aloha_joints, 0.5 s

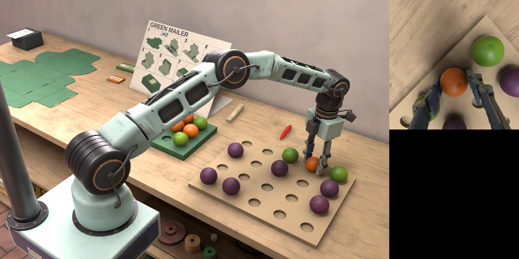R joints 17 66 -22 50 23 68 -5, 631 -297 44, 0 1 -100, -52 -85 -1, 51. Torso joints 355. Base. Camera -401 -537 842, 69 46 -56, 56 -83 0
[0.305, 1.146, -0.390, 0.876, 0.396, 1.184, -0.084, 0.37, 0.355, 0.000, 0.000, 0.000]

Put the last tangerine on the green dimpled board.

[0.249, 1.008, -0.434, 0.945, 0.394, 1.263, -0.135, 0.35, 0.354, 0.000, 0.000, 0.000]
